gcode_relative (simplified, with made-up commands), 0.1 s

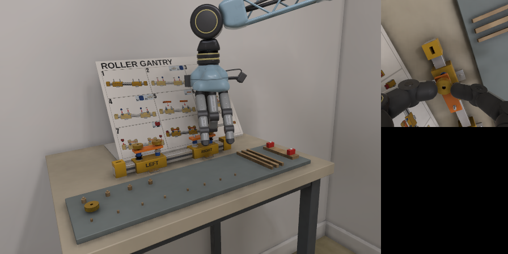R 700 -473 69, 0 1 -100, -26 97 1, 17, tips 0 -22 158, 30 110 168, 0 18 161, -30 112 167. Camera 618 261 272, 18 -95 -26, -98 -17 -5

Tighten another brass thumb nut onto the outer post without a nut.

G91 G1 X0.5 Y0.1 Z0.0 A0.1 B0.2 C-8.7 S1.9
M100 (index) 0.0 -2.7 1.1
M100 (ring) 0.0 -2.3 1.7
